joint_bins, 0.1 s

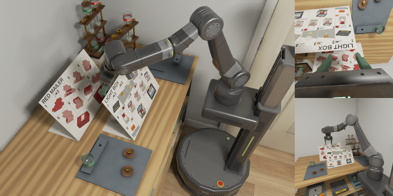R joints -43 40 56 -11 72 45, 604 357 323, 28 0 -96, 0 100 0, 72. Torso joints 534. Base. Camera 162 1042 1165, 22 -61 -76, -94 -34 0

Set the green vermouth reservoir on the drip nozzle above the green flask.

121 134 122 127 128 130 167 128 128 128 128
